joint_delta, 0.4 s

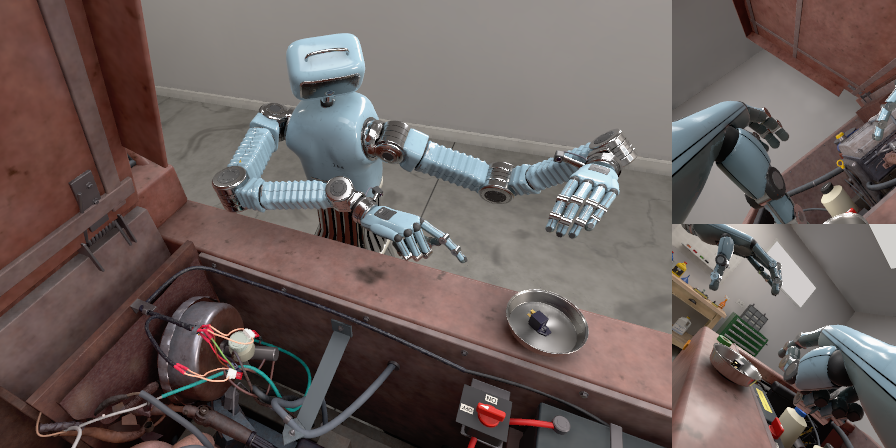R joints 101 13 -68 98 -156 37 -116, 431 390 989, 16 48 -86, 27 82 51, 0, tips 34 119 86, 31 167 127, 6 63 69, -9 58 63, -22 58 57. L joints -5 66 87 75 111 -88 -43, 347 618 1087, 58 -16 -80, -77 20 -61, 108, tips 16 -22 127, 25 -156 128, 7 -155 127, -12 -156 123, -28 -156 103. Torso joints 243. Camera 1009 497 1633, -64 -36 -68, -42 90 -8

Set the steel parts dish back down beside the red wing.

R502504502505504501500500t500500500i500500500m500499501r500500500l501500500 L500500500501499500500499t500500500i500500500m500500500r500500500l500500500
